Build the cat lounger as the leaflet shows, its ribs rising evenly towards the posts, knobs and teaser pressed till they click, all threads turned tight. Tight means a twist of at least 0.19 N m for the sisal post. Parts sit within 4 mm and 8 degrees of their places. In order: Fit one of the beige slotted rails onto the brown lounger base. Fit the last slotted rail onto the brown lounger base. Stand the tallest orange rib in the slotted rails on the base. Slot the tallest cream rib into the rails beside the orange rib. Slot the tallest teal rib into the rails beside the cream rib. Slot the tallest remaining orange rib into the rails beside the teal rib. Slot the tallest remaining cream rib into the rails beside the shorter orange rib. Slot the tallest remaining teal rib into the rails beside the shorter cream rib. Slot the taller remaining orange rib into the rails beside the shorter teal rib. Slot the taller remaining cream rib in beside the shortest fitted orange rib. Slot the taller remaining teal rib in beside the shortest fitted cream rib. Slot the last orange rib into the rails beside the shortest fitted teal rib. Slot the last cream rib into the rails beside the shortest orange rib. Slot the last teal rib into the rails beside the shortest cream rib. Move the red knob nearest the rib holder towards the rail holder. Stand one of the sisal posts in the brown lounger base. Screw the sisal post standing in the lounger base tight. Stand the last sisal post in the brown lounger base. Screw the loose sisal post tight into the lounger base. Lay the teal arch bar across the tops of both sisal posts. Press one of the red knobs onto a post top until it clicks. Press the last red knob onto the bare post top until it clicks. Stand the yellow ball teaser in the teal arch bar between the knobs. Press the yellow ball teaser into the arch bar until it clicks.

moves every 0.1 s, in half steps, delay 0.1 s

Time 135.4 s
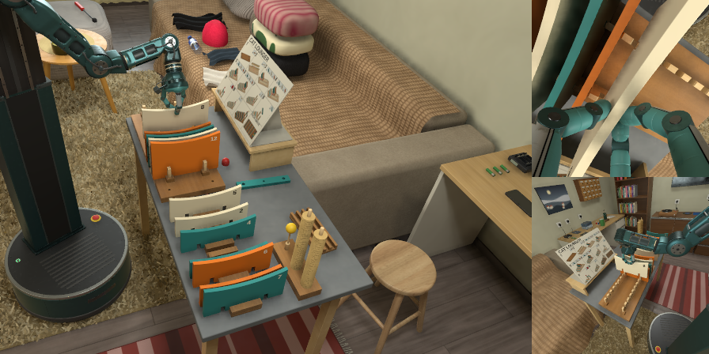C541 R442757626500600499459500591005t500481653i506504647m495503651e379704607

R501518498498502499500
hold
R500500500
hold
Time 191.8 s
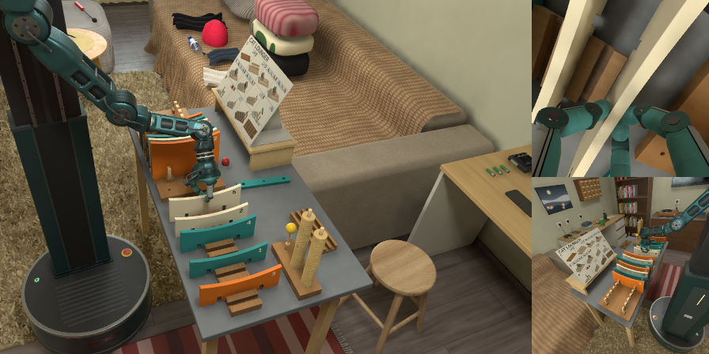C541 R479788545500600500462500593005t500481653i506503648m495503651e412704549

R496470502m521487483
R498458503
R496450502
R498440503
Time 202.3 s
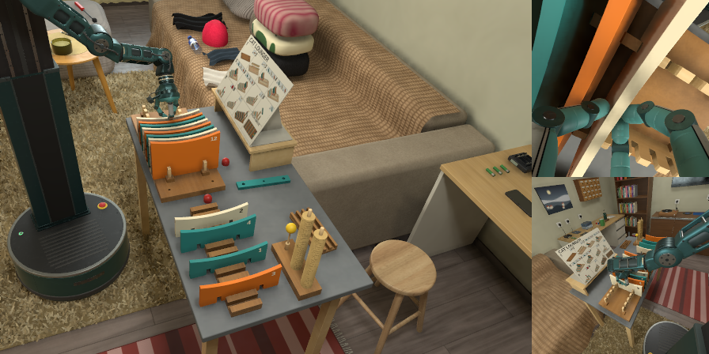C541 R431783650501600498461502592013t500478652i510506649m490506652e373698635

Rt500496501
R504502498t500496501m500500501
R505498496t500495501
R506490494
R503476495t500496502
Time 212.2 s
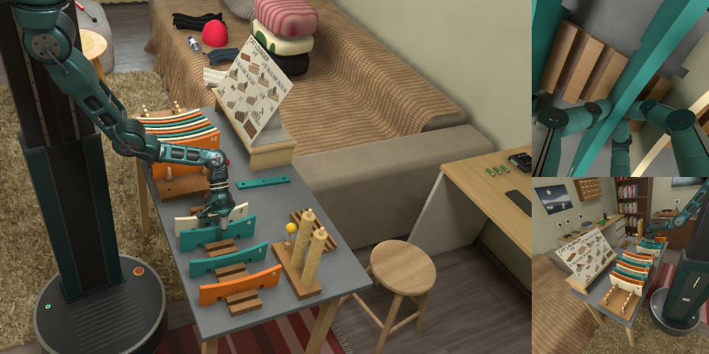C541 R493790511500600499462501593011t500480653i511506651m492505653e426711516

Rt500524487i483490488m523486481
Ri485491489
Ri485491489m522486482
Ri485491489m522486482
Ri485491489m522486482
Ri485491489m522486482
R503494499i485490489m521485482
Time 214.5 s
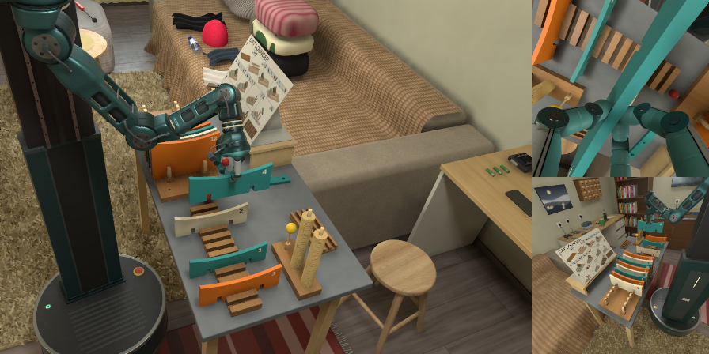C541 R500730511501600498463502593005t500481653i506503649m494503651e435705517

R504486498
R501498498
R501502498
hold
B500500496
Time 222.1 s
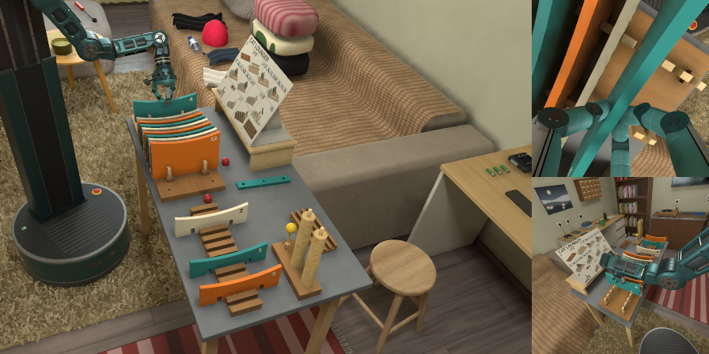C541 R427769659501600498461503592005t500481653i506503649m494503651e361710646

R500522500
R500530500
R498536499
R500534500
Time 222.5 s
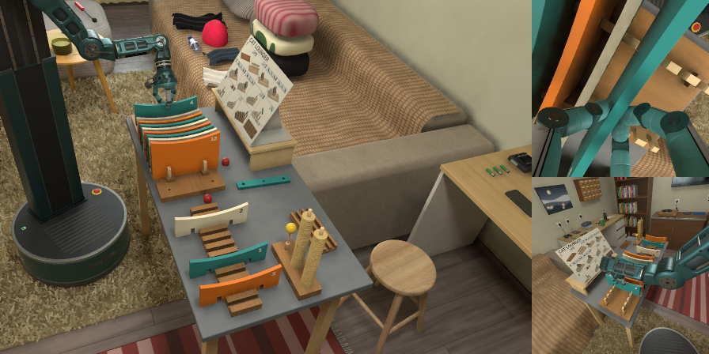C541 R428773659501600496460504592005t500481653i506503649m494503651e362709646

R500530500
R502532501
R500536500
R500530500
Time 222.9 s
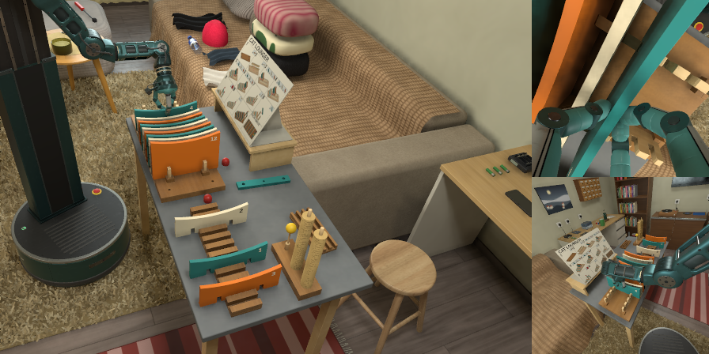C541 R428780659501600496460504592005t500481653i506503649m494503651e363709647

R500522500
R500512500
hold
R500502500
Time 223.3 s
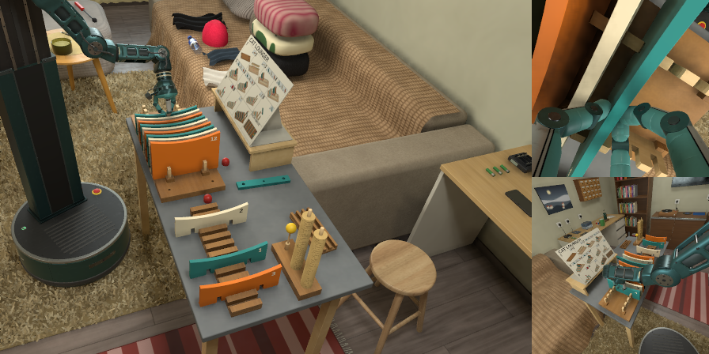C541 R427785659501600496460504592005t500481653i506503649m494503651e365708648

hold
Rt500518491i486492490m518490486
Rt500506497i495497497m507496496
Rt500499500i501500500m499500500
Rt500499500i501501500m499501500
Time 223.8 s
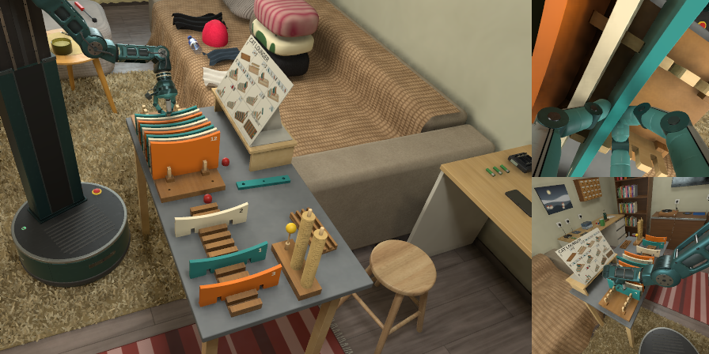C541 R427785659501600496460504592006t500480653i506504649m494503651e364708648

Rt500499500i502501500m499501500
Rt500499500i502501500m498501500
Rt500497499i503502500m497502499
Rt500497499
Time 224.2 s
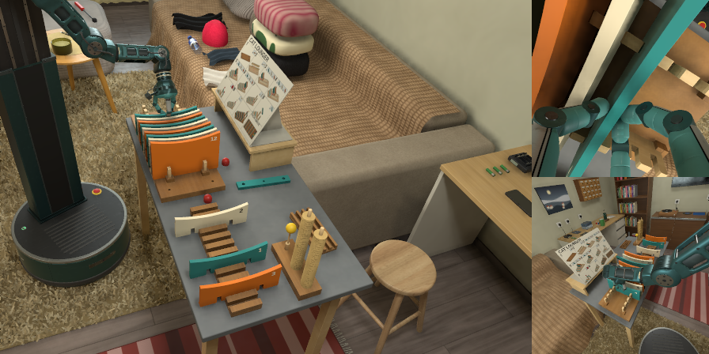C541 R427785659501600496460504592011t500477653i508505649m492505652e364708648

hold
Rt500497500
hold
R502500497t500497501
R504492493
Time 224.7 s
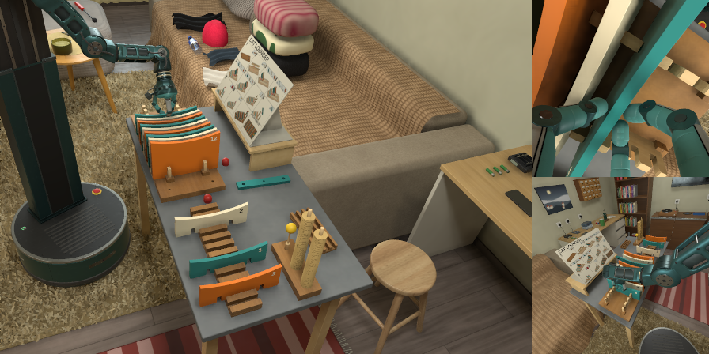C541 R427785659501600496460504592016t500476652i511506649m489506651e364708648

R503476495
R502462497t500494501i505503501m494503501
R502460497t500495500i508505502m490506501
R503462490t500498500i509505503m490506502
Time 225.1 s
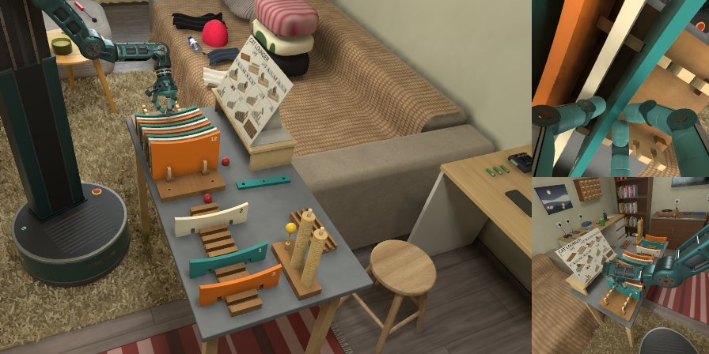C541 R428780658501600496460504592020t500473653i512507649m488507651e363709646

R511456474502498501500t500503499m493504501
R517446455502496501500t500504499i504502501
R525436438502494504500t500504500
R528430428502492504500
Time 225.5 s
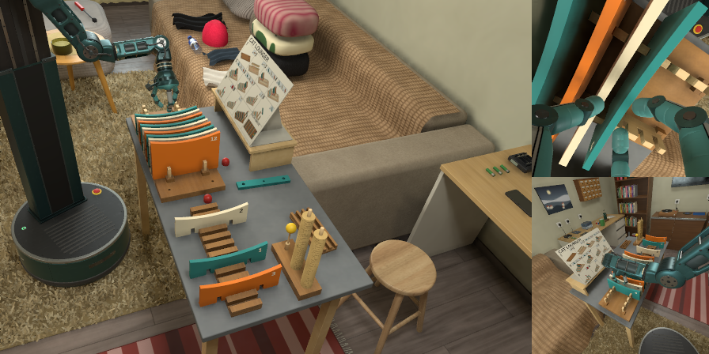C541 R430770653501600497459503591034t500472652i520512652m478512653e362710643

R529432427502490504500
R525440429503490502500
R521456445503492502500
R514472464502494501500
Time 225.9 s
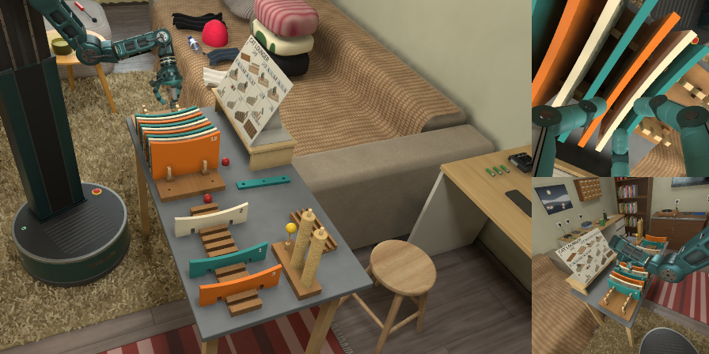C541 R435755638499600500453500588034t500475653i521512652m478513653e365710637

R507488483
R503496495
hold
hold
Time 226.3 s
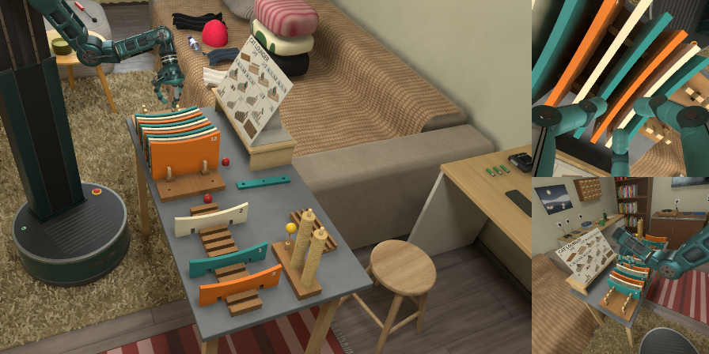C541 R437751633498600501451499587034t500475653i521512652m478513653e366709635

B500500499
B500500489
B500500471
R499502497 B500500453
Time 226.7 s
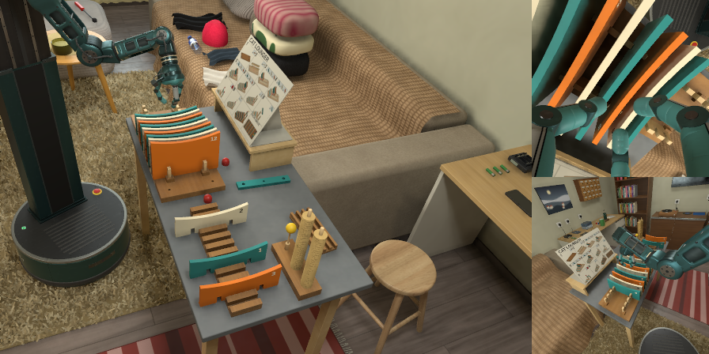C541 R437751631498600500453499588034t500475653i521512652m478513653e366709635

B500500444
B500500446
R499504497 B500500457
R500504500 B500500476
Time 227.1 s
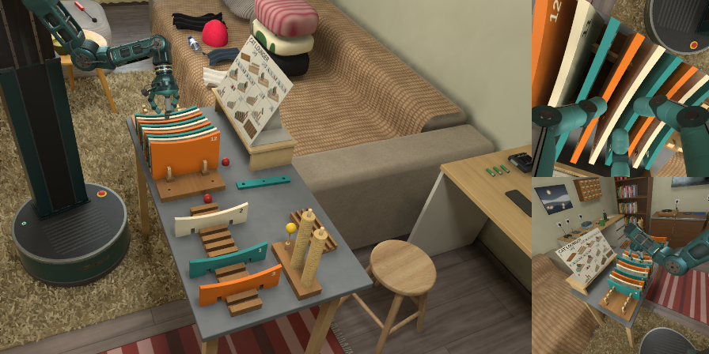C541 R434751612499600501466499594034t500475653i521512652m478513653e365709627

R501502503 B502500493
R501502505 B508500501
B516500502
B525500501
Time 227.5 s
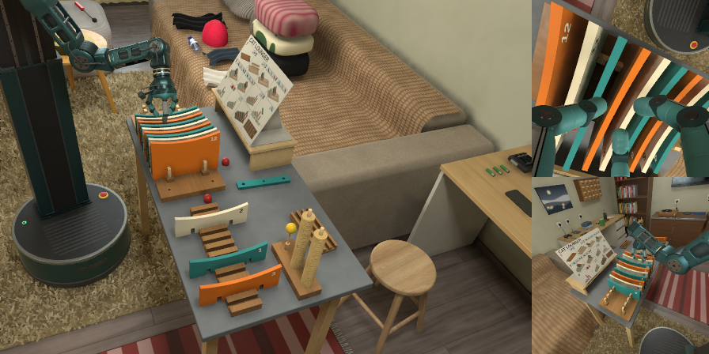C541 R434751608499600501469499595034t500475653i521512652m478513653e365709623

B533500501
B540500501
B546500500
B552500500
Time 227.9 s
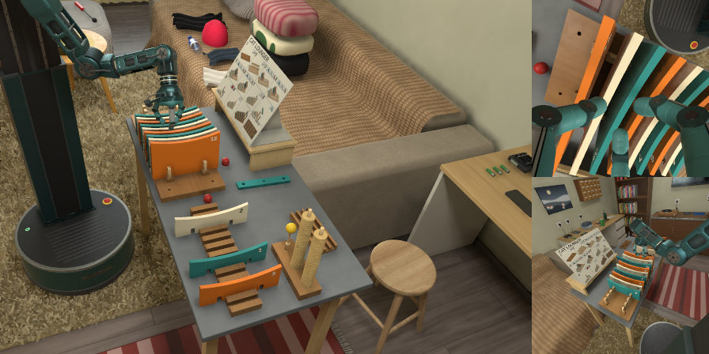C541 R443751596499600501469499595034t500475653i521512652m478513653e372709613

B558500499
B563500499
B568500499
B571500499
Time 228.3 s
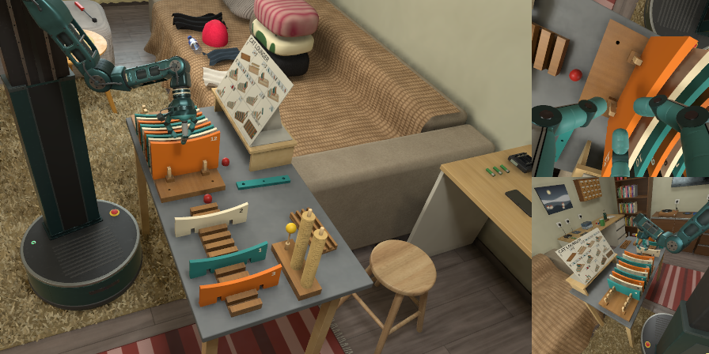C541 R457751576499600501469499595034t500475653i521512652m478513653e386709594

B573500498
B574500498
B576500498
B576500498
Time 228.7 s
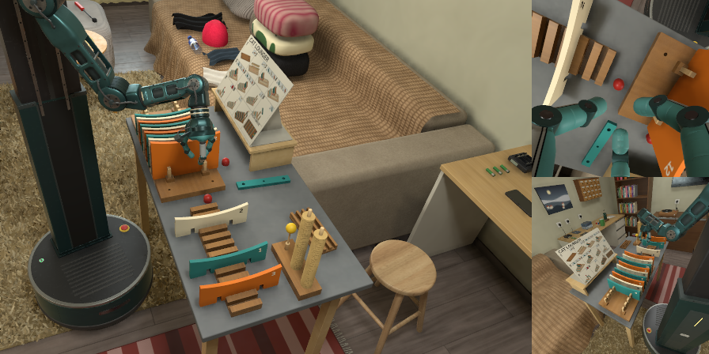C541 R474751550499600501470499595034t500475653i521512652m478513653e403709570

B574500498
B573500498
B570500498
B566500498
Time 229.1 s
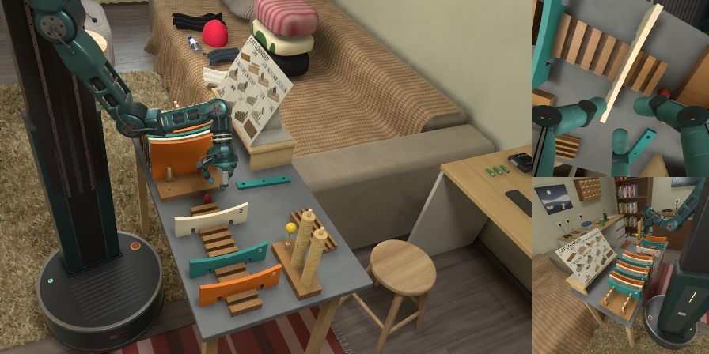C541 R494753522498600502470497595034t500475653i521512652m478513653e420710545

B562500501
B555500498
B551500497
B545500498
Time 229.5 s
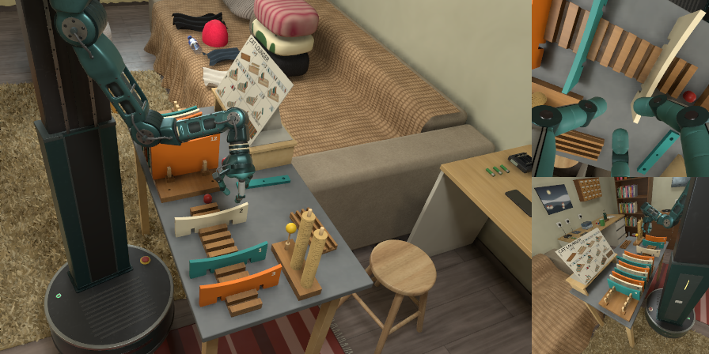C541 R505750508499600499470501595034t500475653i521512652m478513653e433711522

B538500499
B529500500
B521500503
B514500504
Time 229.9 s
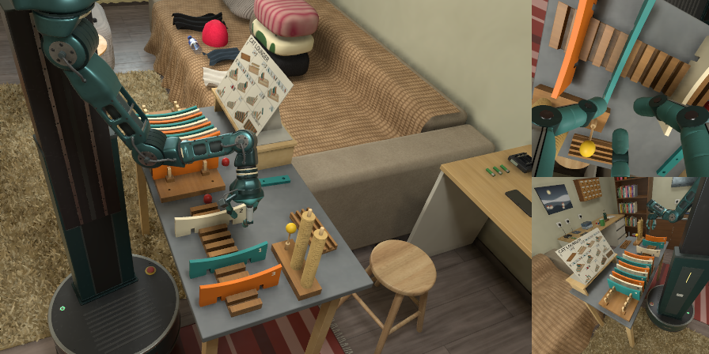C541 R513752488499600502471497596034t500475653i521512652m478513653e444709509

hold
hold
hold
hold
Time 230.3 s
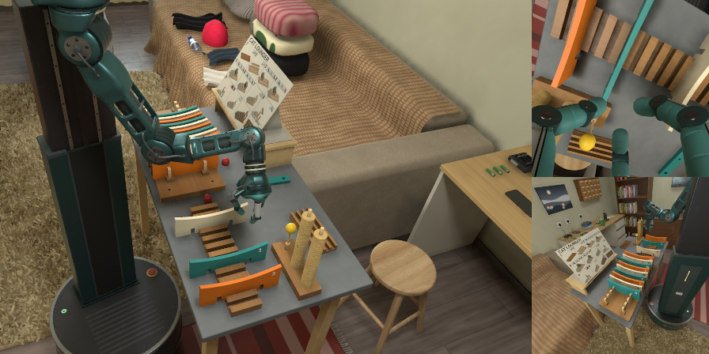C541 R516752491498600500470499595034t500475653i521512652m478513653e447709507

hold
hold
hold
hold
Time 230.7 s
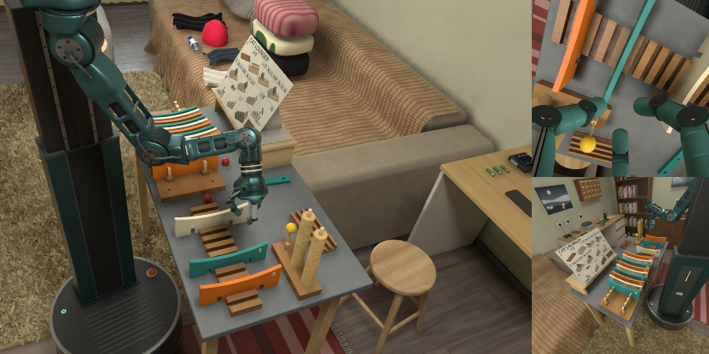C541 R515751490499600501471499596034t500475653i521512652m478513653e447709507

hold
hold
hold
R502514489500498500500
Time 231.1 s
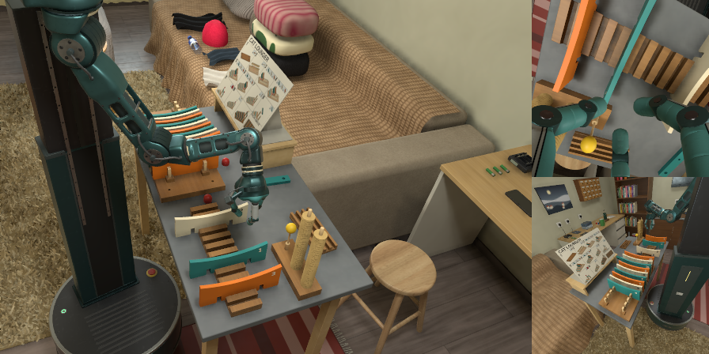C541 R515751490499600501471499596034t500475653i521512652m478513653e447709507

R504530474500496500500
R502552450500494500500
R498568429500492500500
R496578416499492497500
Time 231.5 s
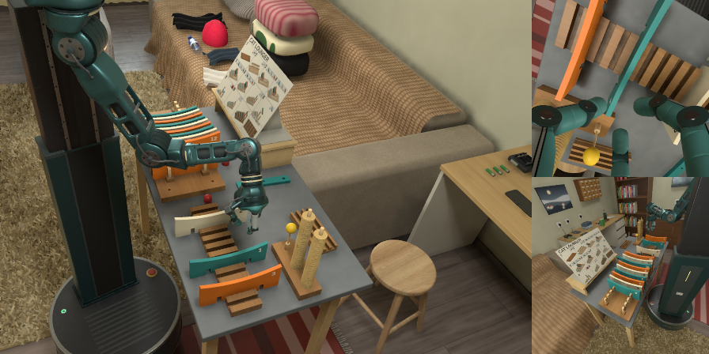C541 R515758483498600501467499595034t500475653i521512652m478513653e445710505

R494584415499492497500
R496586424499494497500
R499584434
R501568452498498496500
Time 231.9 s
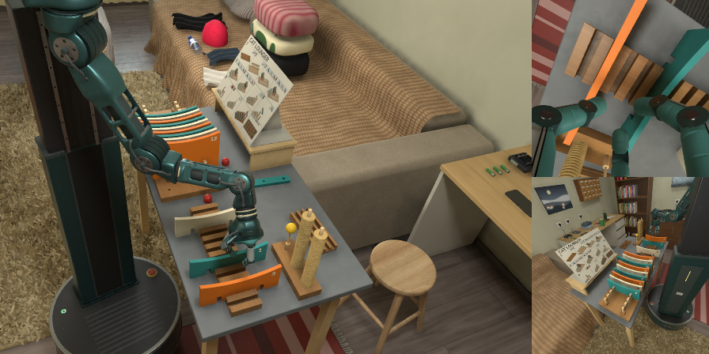C541 R514775467499600501463499593034t500475653i521512652m478513653e444710498

R500550468
R501528482498498499500
hold
hold
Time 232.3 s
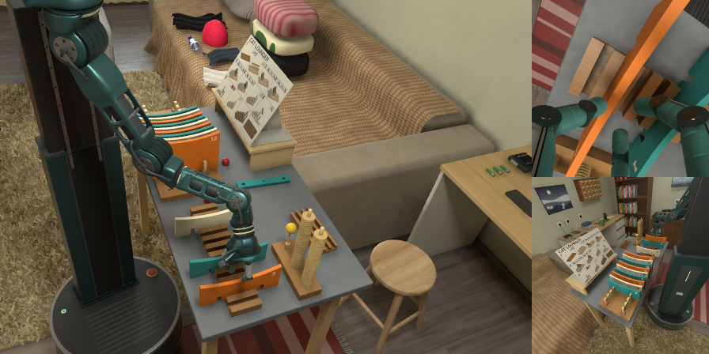C541 R513783462500600500462500592034t500475653i521512652m478513653e446708495

hold
hold
hold
R504506498
R505506496
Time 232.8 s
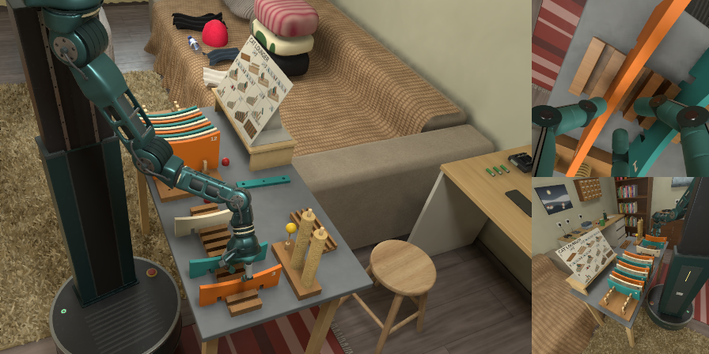C541 R513783462500600500462500592034t500475653i521512652m478513653e446708495

hold
hold
hold
R501516498
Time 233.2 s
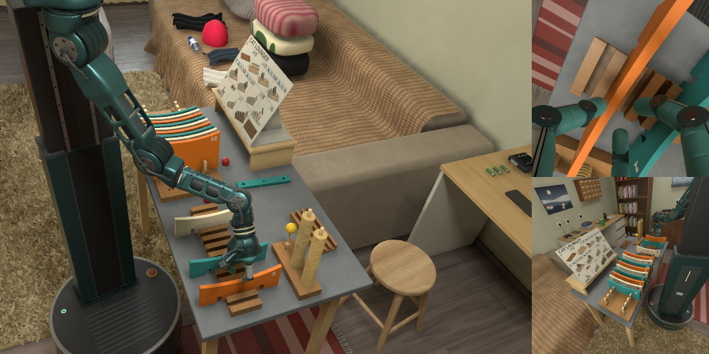C541 R514783461500600500462500592034t500475653i521512652m478513653e447708495

R501528498
R501536498
R502536497
R504534498
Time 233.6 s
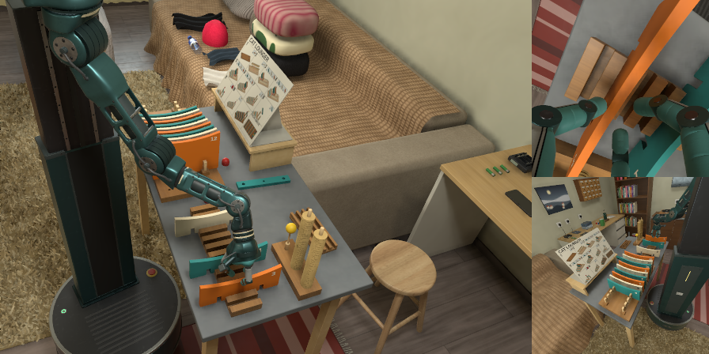C541 R513788461500600500462500592034t500475653i521512652m478513653e448707494

R504528498
R504518498
R504510498501502498500
hold
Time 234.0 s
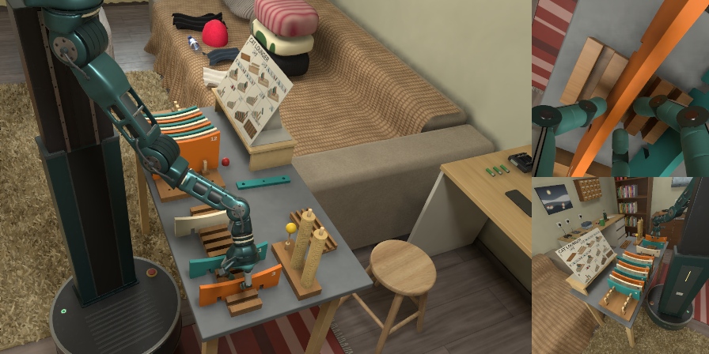C541 R514792461500600500462500592034t500475653i521512652m478513653e451705494

R501506498500500500500t500503500i499499501m503499500
Rt500505500i497498501m504497500
Rt500505500i496498500
R504504498t500505500i495497500m505497500
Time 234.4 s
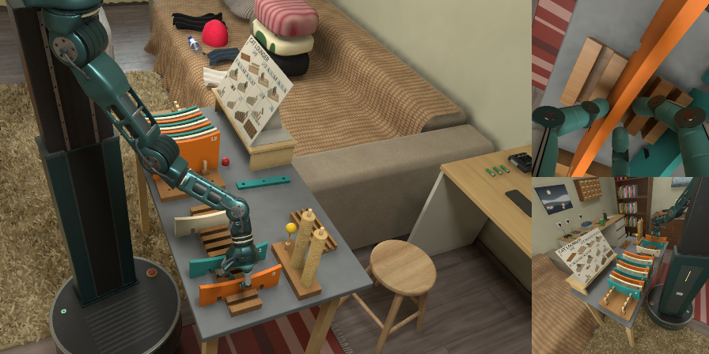C541 R513792462500600500462500592028t500478653i520511653m481511653e451705494

Rt500505500i495497500m505497500
Rt500505500i495497500m505497500
Rt500501500i495497500m505497500
Ri499499499m505497499
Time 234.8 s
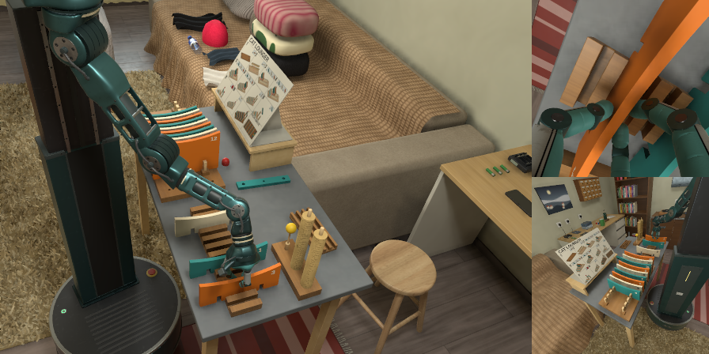C541 R514792461500600500462500592018t500483653i515509653m485509653e451705494

Rm506497499
Rm506497499
Rm506497499
Rm506496499
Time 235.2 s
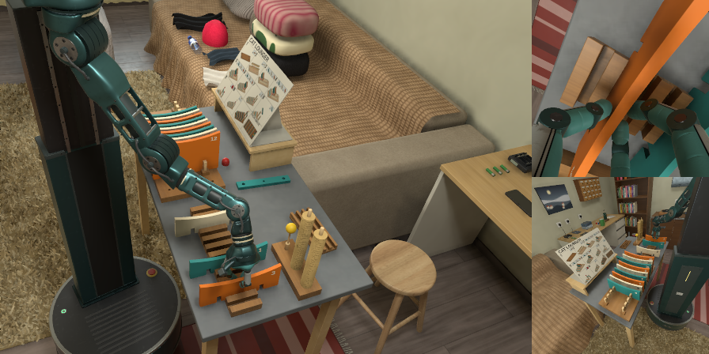C541 R514792462500600500462500592015t500481654i514508652m489506654e451705494

Rm507496499
Rt500507497i496498498m507496496
Rt500515493i486492492m516491489
Rt500522488i478487485m524486480
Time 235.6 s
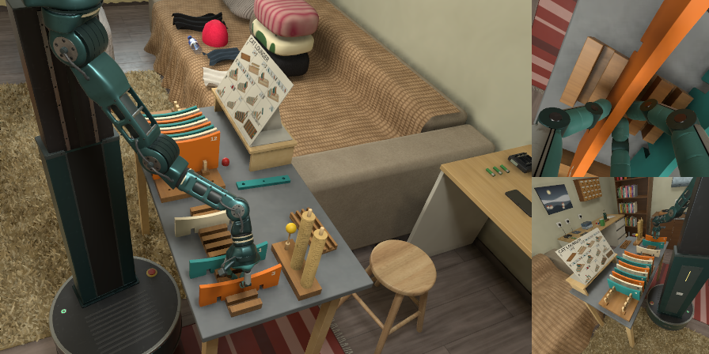C541 R514792462500600500462500592012t500481653i512507651m492505654e451705494

Rt500524487i480488486m526485479
Rt500525486i485491489m523486481
Rt500524487i486491490
Rm522486482
hold
R504502498m522486482
R504490498t500525486m522485482
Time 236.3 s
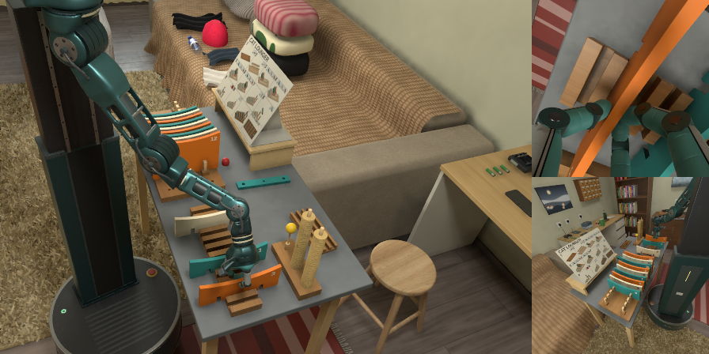C541 R513792461500600500462500592005t500481653i506504648m494503651e451705494

R503474499i487491491m521485483
R503460499i487491491m521485483
R503450499t500524487i483490488m523486481
R504440500
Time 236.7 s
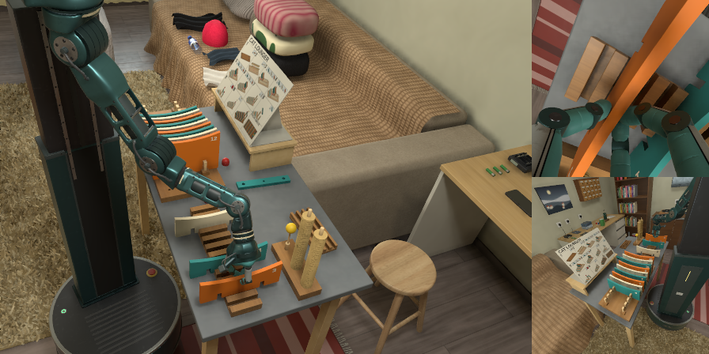C541 R514787462500600500462500592005t500481653i506504648m494503651e448707495

R509432505500502500500
R516422509498504499500
R518420513
R515434511499502502500
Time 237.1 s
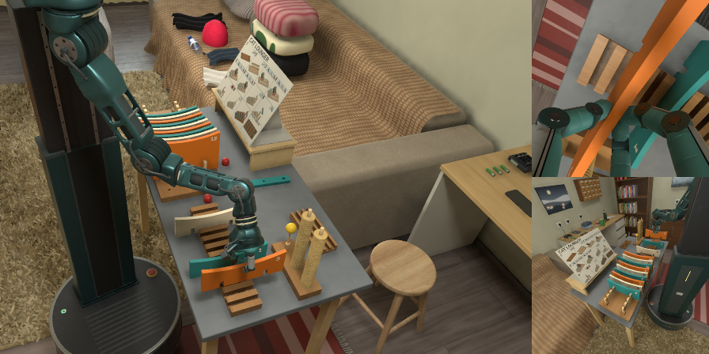C541 R515772463501600499463501593005t500481653i506504648m494503651e445709496

R512456507
R508480502500502500500
hold
hold
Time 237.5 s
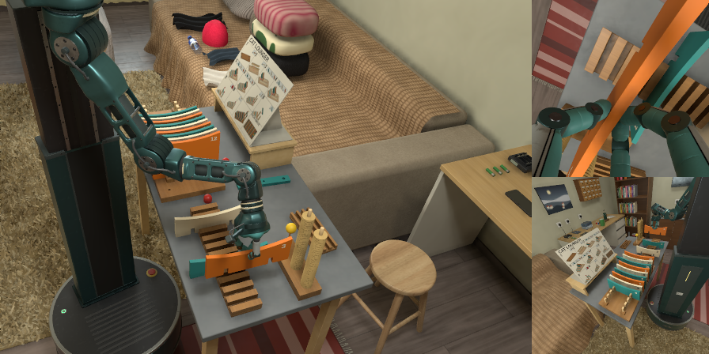C541 R517762465501600499464502593005t500481653i506504648m494503651e447708497

hold
hold
R501502498 B498500500
B492500500
B484500501
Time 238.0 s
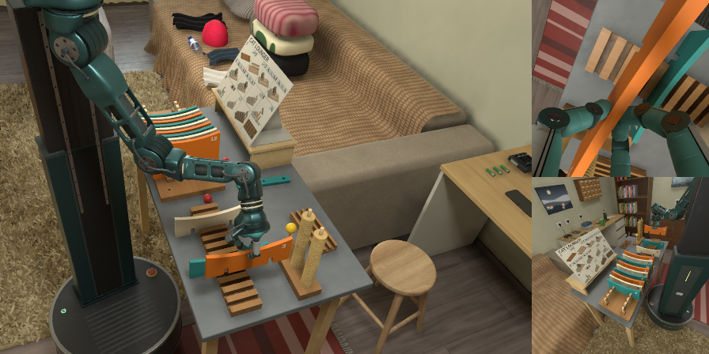C541 R517762465501600499465501594005t500481653i506504648m494503651e447708497

B475500501
B467500502
B459500503
B450500504
